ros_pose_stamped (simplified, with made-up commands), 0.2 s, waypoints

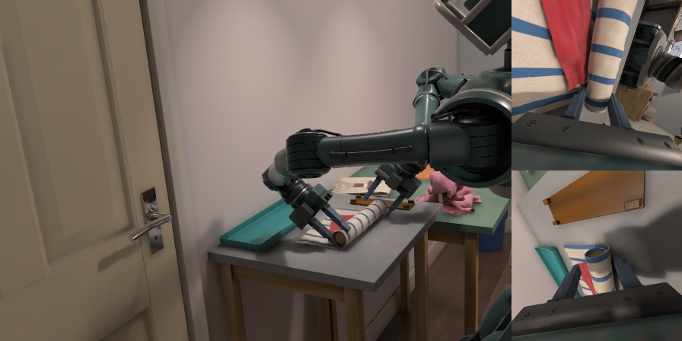R 381 -100 38, 59 10 -80, -81 -1 -59, 60. L 394 113 34, -74 -9 -67, -67 -1 74, 39. Base. Camera -193 1271 570, 56 -79 -27, -83 -55 -10
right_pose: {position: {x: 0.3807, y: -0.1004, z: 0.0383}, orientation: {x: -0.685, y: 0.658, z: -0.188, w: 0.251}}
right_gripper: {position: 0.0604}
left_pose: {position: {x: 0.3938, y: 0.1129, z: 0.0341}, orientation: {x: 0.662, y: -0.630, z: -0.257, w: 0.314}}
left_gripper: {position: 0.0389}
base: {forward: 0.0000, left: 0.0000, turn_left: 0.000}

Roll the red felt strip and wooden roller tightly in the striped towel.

right_pose: {position: {x: 0.3846, y: -0.1003, z: 0.0351}, orientation: {x: -0.678, y: 0.651, z: -0.208, w: 0.270}}
right_gripper: {position: 0.0274}
left_pose: {position: {x: 0.3934, y: 0.1133, z: 0.0338}, orientation: {x: 0.662, y: -0.630, z: -0.257, w: 0.315}}
left_gripper: {position: 0.0286}
base: {forward: -0.0003, left: 0.0004, turn_left: 0.000}
